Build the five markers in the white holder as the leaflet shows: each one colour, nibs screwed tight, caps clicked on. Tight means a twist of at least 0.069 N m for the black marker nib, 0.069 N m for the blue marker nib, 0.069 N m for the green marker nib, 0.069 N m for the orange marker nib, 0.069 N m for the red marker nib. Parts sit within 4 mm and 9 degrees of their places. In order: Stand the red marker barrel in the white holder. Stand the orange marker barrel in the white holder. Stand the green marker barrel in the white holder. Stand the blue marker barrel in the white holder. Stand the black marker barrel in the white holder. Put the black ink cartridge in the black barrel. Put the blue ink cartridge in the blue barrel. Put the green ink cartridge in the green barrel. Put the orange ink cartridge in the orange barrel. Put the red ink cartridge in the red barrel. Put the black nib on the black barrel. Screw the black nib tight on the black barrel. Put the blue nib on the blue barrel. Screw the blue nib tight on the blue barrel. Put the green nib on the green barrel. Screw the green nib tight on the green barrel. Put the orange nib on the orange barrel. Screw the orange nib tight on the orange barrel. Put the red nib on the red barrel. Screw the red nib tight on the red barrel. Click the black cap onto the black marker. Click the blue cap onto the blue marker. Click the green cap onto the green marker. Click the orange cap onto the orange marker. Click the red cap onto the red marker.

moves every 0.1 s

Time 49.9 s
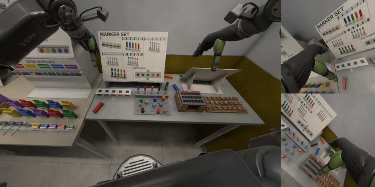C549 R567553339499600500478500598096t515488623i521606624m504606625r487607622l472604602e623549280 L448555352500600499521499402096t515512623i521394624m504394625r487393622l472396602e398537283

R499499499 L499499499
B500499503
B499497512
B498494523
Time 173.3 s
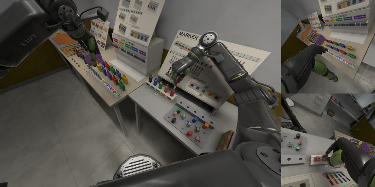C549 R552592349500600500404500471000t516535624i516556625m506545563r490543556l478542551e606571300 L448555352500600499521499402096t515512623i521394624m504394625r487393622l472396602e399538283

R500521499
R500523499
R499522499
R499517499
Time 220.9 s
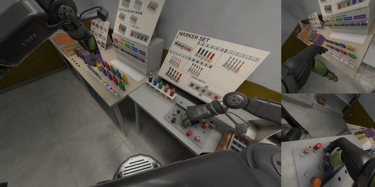C549 R566623300500600499400500505017t515530624i524562625m507562625r490540566l479539560e632550245 L448555352500600499521499402096t515512623i521394624m504394625r487393622l472396602e399538283

Rt500499500i500495500m500496500
Rt500501500i499500500m499500500
Rt501508498i499498499m499498499r500500499l500500499
R499497499t502515496i499496498m500497498r500500497l501500497
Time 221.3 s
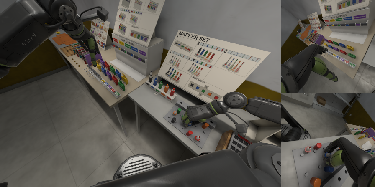C549 R566623300500600499400500505015t515531624i524561625m506561625r490540566l479539559e632550245 L448555352500600499521499402096t515512623i521394624m504394625r487393622l472396602e399538283

R497485500500499500500t502516495i499493497m500494497
R492473504500498500500r500500497l501501497
R479469514500494500500t501513496i499492498m500493498r500500497l501501497
R465469525500490499500m500493498r500500497
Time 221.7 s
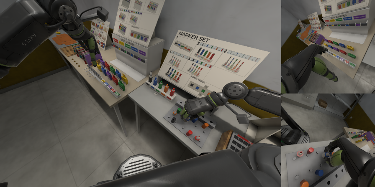C549 R562614303500600500400500501013t515533624i524561625m506561625r490540562l479540556e632551250 L448555352500600499521499402096t515512623i521394624m504394625r487393622l472396602e398538284

R457474533500487499500r500500497l500500498
R456481538500487500500r500500497l500500498
R461484543500487500500e474502569
R467485547500488500500r500501498l500501498e469499562
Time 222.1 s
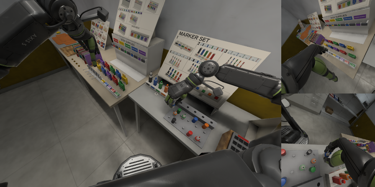C549 R542604322501600499402500478013t515533624i524561625m506560625r490540558l479540553e624553280 L448556352500600499521499402096t515512623i521394624m504394625r487393622l472396602e399538283

R474486551501489500500e465497555
R479487553501490500500e462498549
R482487555501491500500r499501499l500501499e459498545
R485489556500492500500e455498541
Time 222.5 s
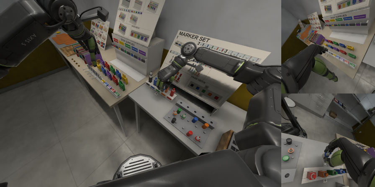C549 R533599347501600499407500464013t515533624i524561625m506560625r490541557l478541551e607552302 L448555352500600499521499402096t515512623i521394624m504394625r487393622l472396602e399538283

R487490554501493500500e453496535
R488492552501493500500t500514496i498492497r500502499e448496533
R490494546501494499500
R491496539501495499500
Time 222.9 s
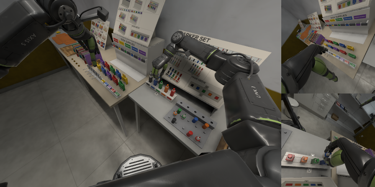C549 R529597369501600499411500455013t514532624i524560625m506560625r490543556l478542551e585551316 L449555352500600499521499402096t515512623i521394624m504394625r487393622l472396602e399538282

R494499527501496500500
R498503514
R500503506501499499500
hold
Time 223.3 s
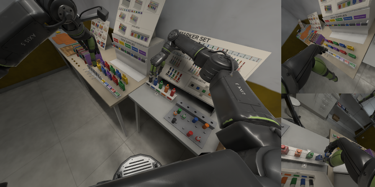C549 R527598375501600499412500452013t514532624i524560625m506560625r490543556l478542551e572551321 L449555352500600499521499402096t515512623i521394624m504394625r487393622l472396602e399537282

hold
hold
hold
R500500498501500500500
R501502497502500502500
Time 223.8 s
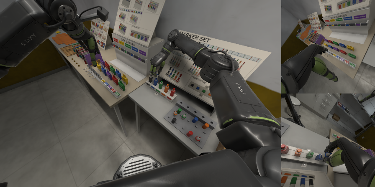C549 R527598375501600500412501452013t514532624i524560625m506560625r490543556l478542551e572551321 L449555352500600499521499402096t515512623i521394624m504394625r487393622l472396602e399537282

R502504497503500505500
R501504497503500505500
R500504497t503514496
R500504498
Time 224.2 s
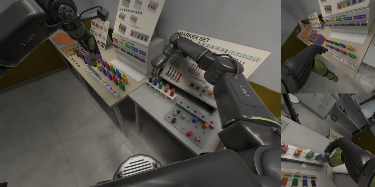C549 R527600375496600503413498452013t514532624i524560625m506560625r490543556l478542551e577553320 L449555352500600499521499402096t515512623i521394624m504394625r487393622l472396602e399538283

R499505499
R499505499
R500504498
R500504498
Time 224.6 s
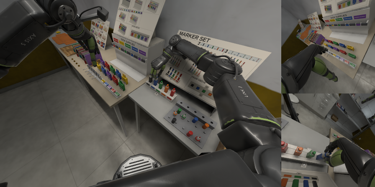C549 R528603375496600503412498452013t515532624i524560625m506560625r490543556l478542551e577554319 L449555352500600499521499402096t515512623i521394624m504394625r487393622l472396602e399538282

R500504498
R500503499
hold
R499499498t500514495i499493498
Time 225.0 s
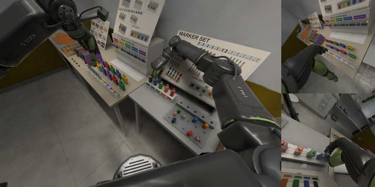C549 R528604375495600503412498452013t515532624i524560625m506560625r490543556l478542551e577555320 L449555352500600499521499402096t515512623i521394624m504394625r487393622l472396602e399538283

hold
R500499499
hold
hold
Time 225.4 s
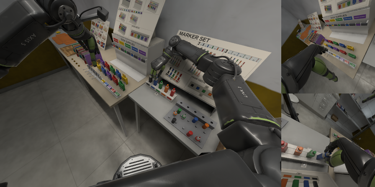C549 R527604375496600503412498452013t515533624i524560625m506560625r490543556l478542551e577555320 L449555352500600499521499402096t515512623i521394624m504394625r487393622l472396602e399538283

R500499498
R500499498500506500500
R500499499500519500500
R501499499501532500500
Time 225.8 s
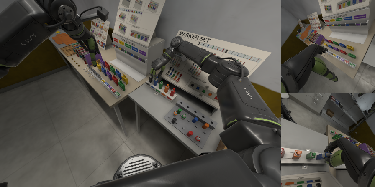C549 R528604375497600504405498470013t514533624i524560625m506560625r490543556l478542551e582555318 L449555352500600499521499402096t515512623i521394624m504394625r487393622l472396602e399538282

R501500498501542500500e544498479
R500500498500547500500
R500499498500544501500e529486482 Le501501501
R499500499501538501500t503514496i498493498m499493497
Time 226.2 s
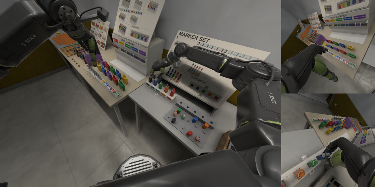C549 R528604375500600505406498534013t514533624i525560625m506560625r490543556l478542551e598552309 L448555352500600499521499402096t515512623i521394624m504394625r487393622l472396602e399538283

R499500499501536500500
R500500499500536500500
R500500499500536500500e501485498
R500500499500535500500
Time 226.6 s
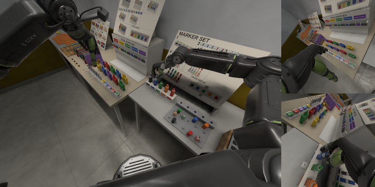C549 R528604375502600505437498577013t515533624i524560625m505560625r490543556l478542551e602546306 L449555352500600499521499402096t515512623i521394624m504394625r487393622l472396602e399538283

R500500499500537500500e490488506
R500500499500540500500
R499500499500543500500
R499500499500548500500
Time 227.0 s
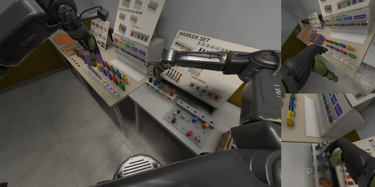C549 R528604374504600502494498600012t515533624i524561625m505560625r490543556l478542551e596542310 L449555352500600499521499402096t515512623i521394624m504394625r487393622l472396602e399538283

R500500499500554499500e456494523
R500500500499556499500
R499499499499557499500
R499499498500556499500
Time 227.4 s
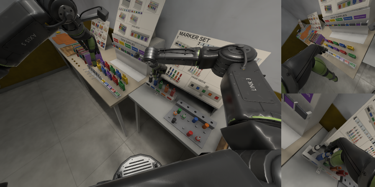C549 R528604375505600498570498571013t515533624i524560625m505560625r490543556l478542551e577542319 L449555352500600499521499402096t515512623i521394624m504394625r487393622l472396602e399538283

R500500498500553499500t501509498i499494498m500495498e449502512
R500500497499544500500t500503499i500498499m500499499e455493507
R499499498500531501500t500499500i500501500m500502500e468490502
R500498499502505502500t500497500i500504500m500504500
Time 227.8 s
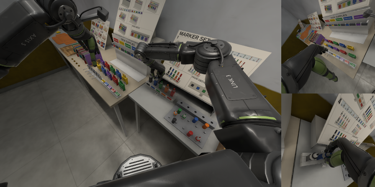C549 R528604374503600497597498523016t514531624i524561625m505562625r490543556l478542551e560540322 L449555352500600499521499402096t515512623i521394624m504394625r487393622l472396602e399538283

R501497499503481504500t501495500i500507500m500506500
R502498498502461503500t501494500i499507500m500506500r500498504l501498503
R501498498501448501500t501497500i499504500r500499504l501498506
R500499498500443500500m501502500r500498507l500499504
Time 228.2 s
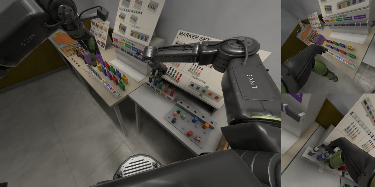C549 R528604374500600500565500576027t515526624i524568625m505568625r490541560l479540555e574537319 L449555352500600499521499402096t515512623i521394624m504394625r487393622l472396602e399538283

R500499499499443500500l500499502e548499482
R500499499499443501500r500499505l500500502
R499499499500444501500r500500502e540505480
R500499499501451501500r500500502l500500502
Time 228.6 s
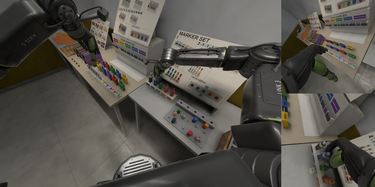C549 R527604374501600499486501599027t515526624i523568625m506568625r490540565l478539558e593538311 L449555352500600499521499402096t515512623i521394624m504394625r487393622l472396602e399538283

R500498499501458501500l500500502
R500498500500462501500
R500498501500464501500
R500498500500465500500
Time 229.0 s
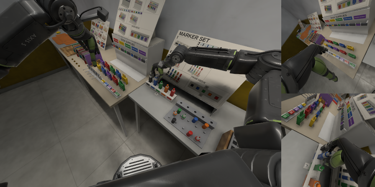C549 R528604374500600499435501576027t515526624i523568625m506568625r490540566l478539559e600541307 L449555352500600499521499402096t515512623i521394624m504394625r487393622l472396602e399538283

R500498500500465500500
R500499500500463500500e494530507
R499499499501460500500e487538511 Le501501501
R500500498500458500500m500500501e477536514
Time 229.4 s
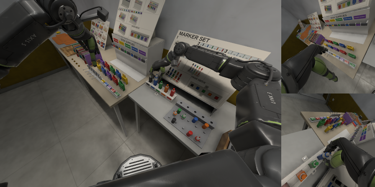C549 R528603375501600500404501528027t515526624i523568625m506568625r490540566l478539559e597553309 L448555352500600499521499402096t515512623i521394624m504394625r487393622l472396602e399538283

R500499499500452500500e461526522
R500500499500448500500t500504500i500496500m500496500
R498499499500455500500m500495500
R498496499501467499500i500496500m500495500
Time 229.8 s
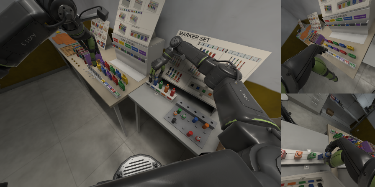C549 R528604375499600500408499461020t515529624i523565625m506564625r490540566l478539559e580559318 L449555352500600499521499402096t515512623i521394624m504394625r487393622l472396602e399538282

R499497498501482499500t500503500i500495500m500495500
Rt500503500m500495500
Rt500503500i500495500m500494500
Rt500498500i500495500m500500499
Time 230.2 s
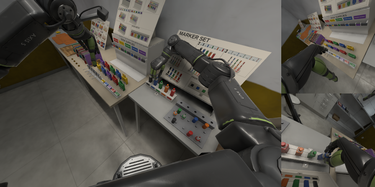C549 R528603375500600501412500452016t515530625i524560626m506560626r490540566l478539559e574558320 L449555352500600499521499402096t515512623i521394624m504394625r487393622l472396602e399538283

Rt500505498i500498499m500497498
R500499499t501513496i499497498m500495497r500500497l501500498
Rt501516496i499497498m499494498
R500498498500503500500t501511497m499495498r500500497l501501497
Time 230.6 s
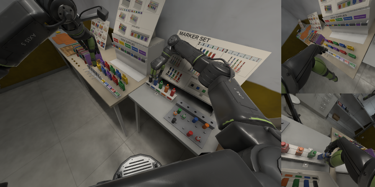C549 R528603375500600500412500453014t515532624i524560625m506560625r490540564l479539557e574558320 L449555352500600499521499402096t515512623i521394624m504394625r487393622l472396602e399538283

R500499498500516500500r500500497
R500499498500530499500r500500497l500500498
R501499498500541499500i499495499m500494498r500500497l500500498e544502481
R501499498500548500500t501512496i499494498m500493497r500500497l500500498
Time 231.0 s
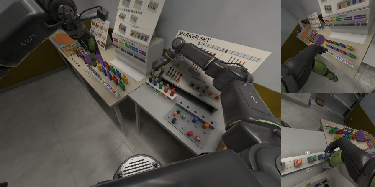C549 R528604374502600500400502491014t515532624i523560625m506560625r490540561l479540555e587559315 L449555352500600499521499402096t515512623i521394624m504394625r487393622l472396602e399538283

R500499498501548501500t501514496i499493498m500492497l500501498
R499499498501545501500r500501497l500501498
R499499499500542501500l500501498
R499499499501540501500l500501498
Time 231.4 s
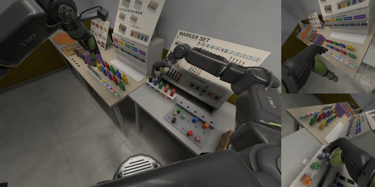C549 R528604374500600499422501562013t515532624i524560625m506560625r490541557l478541552e600558308 L449555352500600499521499402096t515512623i521394624m504394625r487393622l472396602e399538283

R499499498501540500500r499501499
R499499498500541500500
R499499499500543500500
R499499499500545500500t502514496r500502499
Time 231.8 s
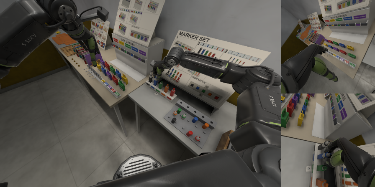C549 R528604374500600499474501597013t515532624i524560625m506560625r490542556l478542551e600556308 L449555352500600499521499402096t515512623i521394624m504394625r487393622l472396602e399538283

R499499499500549500500
R498499499500554500500
R498499500500556499500e456498523
R499499499500556499500
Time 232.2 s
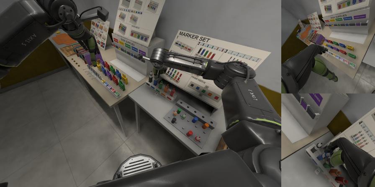C549 R527604374499600500551501586013t515532624i524560625m506560625r490543556l478542551e586556316 L449555352500600499521499402096t515512623i521394624m504394625r487393622l472396602e399538283

R499499499499557499500e448494519
R499500498499555500500t501510497i499495498m500494497e449482515 Le501501501
R499498498500546499500t500504499i500498499m500498499e456476509
R500498499500532499500t500499500i500501500m500501500e467478505
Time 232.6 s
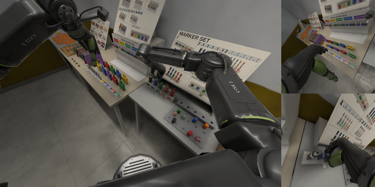C549 R527604374500600500596500528014t515531624i524560625m506561625r490543556l478542551e567550322 L449555352500600499521499402096t515512623i521394624m504394625r487393622l472396602e399538283

R500498499500507500500t500497500i500503500m500503500e488481501
R501498498500483500500t500495500i500505500m500505500
R502498498499463500500t501494500i500507500m500507500r500498504l501498502e528490494
R502499499499449500500t500497500m500505500l501497503
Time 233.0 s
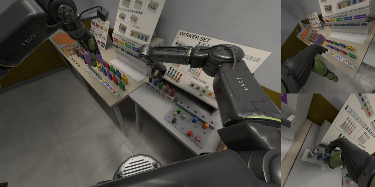C549 R528604374500600499581500559026t515526624i524566625m506567625r490542558l479541552e570543321 L449555352500600499521499402096t515512623i521394624m504394625r487393622l472396602e399538283

R501499499500444501500i500503500m500502500r500498507l501498506
R500499498500443501500r500500504l500499505
R500499499500443500500r500500502
R500499499500444500500r500500502l500500502e538504480
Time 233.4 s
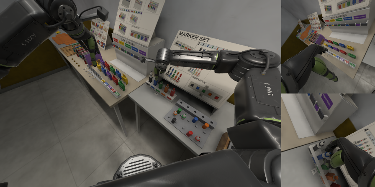C549 R527604374501600499507501600028t515526624i524568625m506568625r490541563l478539558e590543313 L449555352500600499521499402096t515512623i521394624m504394625r487393622l472396602e399538283

R500499499500450501500r500500502
R500498499501457501500r500500502l500500502
R500498500500460501500r500500502
R500498500500462501500
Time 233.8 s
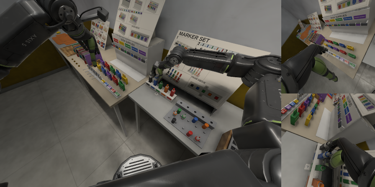C549 R527604374501600499450501587028t515526624i524568625m506568625r490541565l478539559e600546307 L449555352500600499521499402096t515512623i521394624m504394625r487393622l472396602e399538283

R500498500500464501500r500499501
R500498500500464501500
R499498500500462501500e490520509
R500499499501460500500e482529512 Le501502501
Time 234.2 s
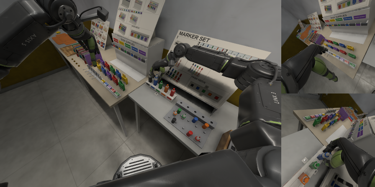C549 R528603375500600499408500540028t515526624i524568625m506568625r490540566l478539560e599551308 L448555352500600499521499402096t515512623i521394624m504394625r487393622l472396602e399538283

R500499499501456500500e472534516
R500499500500451499500
R499501499500449499500t500504500i500496500m500495500
R498498498500457500500
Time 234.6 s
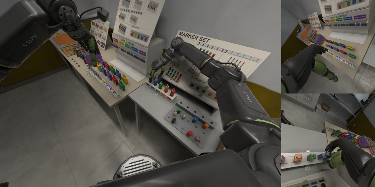C549 R528604375500600500404500470024t515527624i524566625m506565625r490540566l478539560e583560317 L449556352500600499521499402096t515512623i521394624m504394625r487393622l472396602e399539283

R499497498500470500500t500504500i500496500m500495500
R500497498501485499500t500503500i500496500m500495500
Rt500503500i500496500m500495500
R501499499500500499500t500501500i500496500m500494499
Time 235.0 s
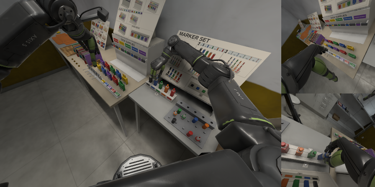C549 R528604375500600500412500452016t515530624i524561625m506560626r490540566l478539560e574559320 L449556352500600499521499402096t515512623i521394624m504394625r487393622l472396602e399539283

R500499499t500498500i500496500m500500499
Ri500496500
hold
R500499499500504500500t501508498i499499499m500496499l501500499
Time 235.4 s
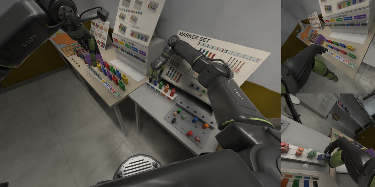C549 R528604375500600500412500453017t515528624i524558625m506561625r490540566l478539560e573559320 L449556352500600499521499402096t515512623i521394624m504394625r487393622l472396602e399539283

R500499499500517500500t501512498i499498499m500494499r500500497l501500497
R501499498500531500500t501510498i499499499m500496499
R501499498501542499500t501509498i499496499m500495498r500500497l501500497
R501499498501549500500t501510497i499494498m499494497r500500497l501501497
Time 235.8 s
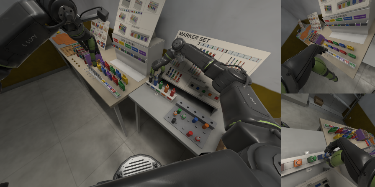C549 R528604375502600500400502502014t515531624i524560625m507559625r490540563l479539556e587561315 L449556352500600499521499402096t515512623i521394624m504394625r487393622l472396602e399539283

R500499498500548501500t501511497m499493497r500500497e537498479
R500500498500546501500t502513496i499493498r500500497l500500498
R499500498501543500500t502515496m500492497r500500497l500500498
R499499498501542500500l500500498
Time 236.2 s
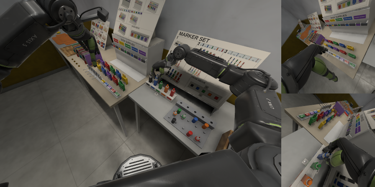C549 R528604374501600500424501565013t515531624i524559625m506559625r490540559l479540553e600560307 L449556352500600499521499402096t515512623i521394624m504394625r487393622l472396602e399539283

R499499498500542501500t502514496r500501498l500501498
R499500499500543501500i498493497
R499500499500544500500
R499499499500546499500r499501499l500501499
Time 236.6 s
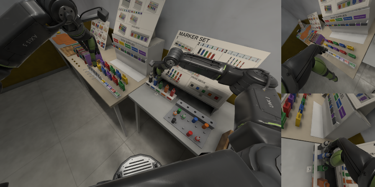C549 R527604374500600499479501598013t515531624i524559625m506559625r490541558l479540552e599558308 L449556352500600499521499402096t515512623i521394624m504394625r487393622l472396602e399539283

R499499499500551499500
R498499499500555500500
R498499500500556500500r500501499e454499523
R499499499500556499500 Le500497499
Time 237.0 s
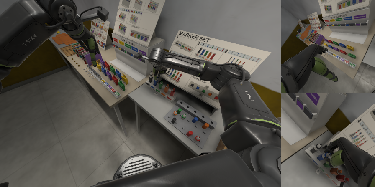C549 R527604375499600500557501582013t515531624i524559625m506559625r490542556l478541551e585558316 L449555352500600499521499402096t515512623i521394624m504394625r487393622l472396602e399538283

R499499498499556499500e448492518
R499499498499552499500t501508498i499496499m500495498e452478514
R500499498500542499500t500501500i500499500m500499500e461476509 Le501501501
R500498499500525500500t500498500i500502500m500502500e475480504
